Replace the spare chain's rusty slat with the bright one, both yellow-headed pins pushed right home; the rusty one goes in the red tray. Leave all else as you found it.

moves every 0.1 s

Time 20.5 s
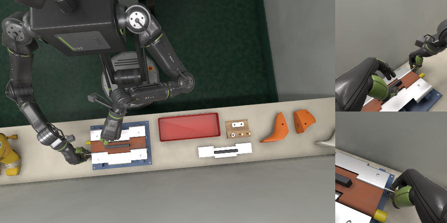C584 R399741221539592504510500401000t515546621i517550622m506544565r490541559l479541553e325717297 L431709247465591477515529594024t515473625i524434626m507434625r490460566l479461560e515708307

R480497498t504524486i505478487m500501498l500501498
R469497496t505527483i506474483
R460497496t505531479i507471479r499501499
R455497495l500500499
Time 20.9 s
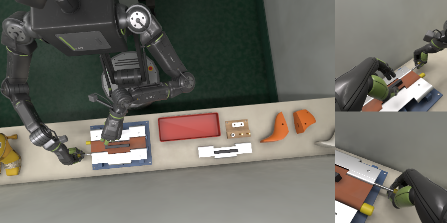C584 R389741220539592505511501401000t516547620i517551622m506545563r490542557l478542552e319714300 L431709247464591477515529594024t515473625i524434626m507434625r490460566l479461560e516708307

R455497495t505532479i507467477r500501499
R456498494r500501499
R457498495499501501500e483492511
R456498495i507466476e484492511
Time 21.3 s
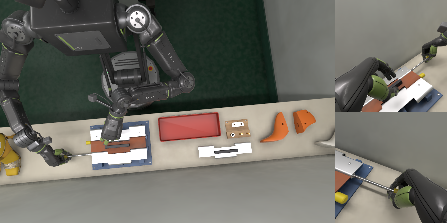C584 R375741218539592505511501401000t516548620i518552623m506545563r490543556l478542551e311711304 L431709247464591477515529594024t515473625i524434626m507434625r490460566l479461560e515708307

R456498495500500501500t506532479e485491509
R457499496
R461499497
R470498498i508464474
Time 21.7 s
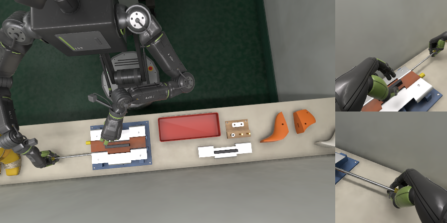C584 R358741216538592504511500401000t513549619i517553623m506546563r490543556l478542551e305707308 L431709247464591478515529594024t515473625i524434626m507434625r490460566l479461560e515708307

R480498499
R488498500
hold
hold
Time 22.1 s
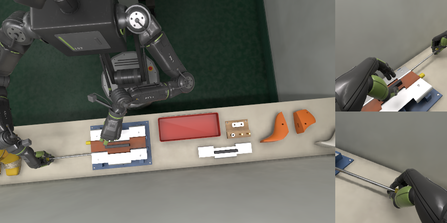C584 R353740216538592504511500401000t512549619i517553623m506545563r490543556l478542551e304706309 L431709247465591477515529594024t515473625i524434626m507434625r490460566l479461560e515708306

hold
R498500501
R500502501
R502504501
R505504502500500500500t507524486i505471483
